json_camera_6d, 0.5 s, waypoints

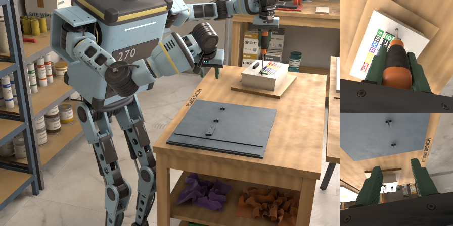R 146 -142 1653, 15 52 84, -97 -10 23, 44. L 429 -314 2055, 1 91 42, -97 -9 23, 29. Base. Camera 1678, -1 -90 -43
{"right": {"position": [0.146, -0.142, 1.653], "rotation": [-0.203, 0.847, -0.491, -0.968, -0.099, 0.229], "gripper": 0.044}, "left": {"position": [0.429, -0.314, 2.055], "rotation": [-0.248, 0.410, -0.878, -0.969, -0.092, 0.231], "gripper": 0.029}, "base": [0.000, 0.000, 0.000]}

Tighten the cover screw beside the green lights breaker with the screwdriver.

{"right": {"position": [0.146, -0.142, 1.654], "rotation": [-0.202, 0.847, -0.491, -0.969, -0.099, 0.229], "gripper": 0.044}, "left": {"position": [0.429, -0.309, 2.055], "rotation": [-0.972, 0.111, -0.206, -0.234, -0.409, 0.882], "gripper": 0.000}, "base": [0.000, 0.000, 0.000]}
